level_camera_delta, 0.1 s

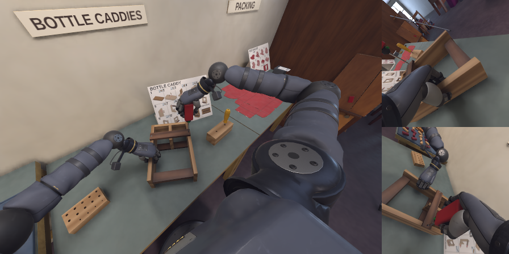R -11 396 454, -4 100 7, -100 -3 -6, 36, tips 9 22 123, 22 71 125, 5 74 125, -13 76 121, -28 88 110. L -199 594 317, -1 100 6, -99 0 -14, 13, tips 15 -32 124, 21 -60 126, 4 -60 126, -12 -60 122, -28 -60 109. Base. Head -40 47. Camera 673, 0 73 68, 100 0 0

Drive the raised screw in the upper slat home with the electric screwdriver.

R501519504498502499485t510534489i498482495m500488497r500495500l500501500 L499505501499500500487t504482494i499508497m500504498r500504499l502501500 B500500500
